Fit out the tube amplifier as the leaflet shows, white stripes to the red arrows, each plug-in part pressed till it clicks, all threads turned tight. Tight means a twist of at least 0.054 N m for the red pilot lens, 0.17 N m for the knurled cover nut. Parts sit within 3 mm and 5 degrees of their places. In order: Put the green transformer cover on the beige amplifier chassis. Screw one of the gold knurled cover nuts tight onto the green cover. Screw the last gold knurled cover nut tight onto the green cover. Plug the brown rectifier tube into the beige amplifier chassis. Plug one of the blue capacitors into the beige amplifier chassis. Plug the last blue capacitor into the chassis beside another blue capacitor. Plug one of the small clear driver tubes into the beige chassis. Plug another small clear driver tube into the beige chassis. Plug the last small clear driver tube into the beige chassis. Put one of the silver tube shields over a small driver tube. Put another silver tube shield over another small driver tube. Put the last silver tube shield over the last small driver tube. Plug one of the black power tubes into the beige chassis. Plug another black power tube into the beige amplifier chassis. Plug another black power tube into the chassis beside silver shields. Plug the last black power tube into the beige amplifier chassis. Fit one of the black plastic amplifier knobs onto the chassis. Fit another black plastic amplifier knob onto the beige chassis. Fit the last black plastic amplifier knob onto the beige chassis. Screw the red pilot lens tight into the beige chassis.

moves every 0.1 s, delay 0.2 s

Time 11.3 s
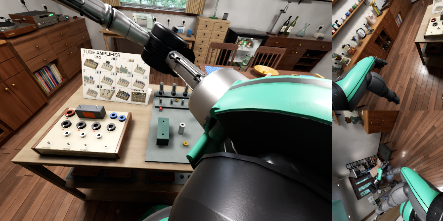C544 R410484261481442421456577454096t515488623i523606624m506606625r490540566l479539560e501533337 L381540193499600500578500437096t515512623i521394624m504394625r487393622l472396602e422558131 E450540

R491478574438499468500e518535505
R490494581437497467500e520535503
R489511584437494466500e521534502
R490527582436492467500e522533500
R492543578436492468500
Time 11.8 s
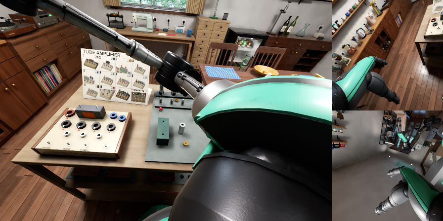C544 R403474299438422500485512402096t515488623i523606624m506606625r490540566l479539560e512550340 L381539193499600500578500437096t515512623i521394624m504394625r487393622l472396602e422558131 E450540

R496556573437492468500
R502569569438494468500
R512578565441498469500e530529492
R523580560448502470500e529530489
R534576556460506471500e528526489
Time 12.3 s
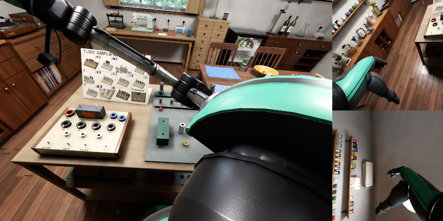C544 R400506341408504539473421444096t515488623i523606624m506606625r490540566l479539560e527564338 L381539193499600500578500437096t515512623i521394624m504394625r487393622l472396602e422558131 E450540

R544570553473509472500e527522489
R552564551482510473500e526518489
R559559547488509474500e525514489
R565554539491507474500e524512489
R568549530492504475500e523509489
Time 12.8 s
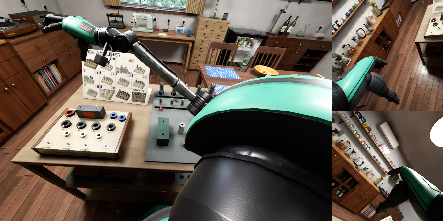C544 R427550372436571529426433500096t515488623i523606624m506606625r490540566l479539560e542575332 L381539193499600500578500437096t515512623i521394624m504394625r487393622l472396602e422558131 E450540

R568544522492502477500e523507490
R568538515492500479500e522504491
R566533509493499480500e521503491
R563527504493498482500e519501492
R559522500493497484500e517500493
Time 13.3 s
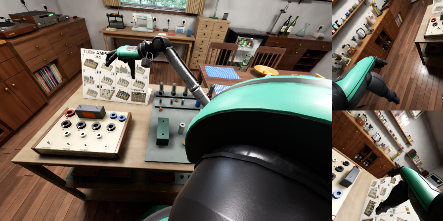C544 R460572382466592519407464509096t515488623i523606624m506606625r490540566l479539560e555580326 L381539193499600500578500437096t515512623i521394624m504394625r487393622l472396602e422558131 E450540

R554517497493496486500e516499494
R549514495494496488500e515498495
R543510494494496489500e513498495
R537507494495496491500e510497496
R531505495496497493500e509497497
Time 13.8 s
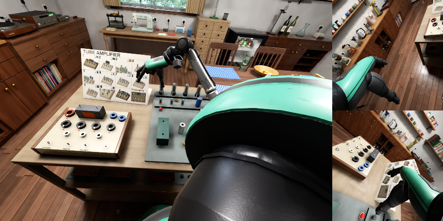C544 R491583380489599507401489506096t515488623i523606624m506606625r490540566l479539560e563580322 L381539193499600500578500437096t515512623i521394624m504394625r487393622l472396602e422558131 E450540

R525503495497498494500e507498498
R518502497498498495500
R511501498
R505500499499499499500
hold
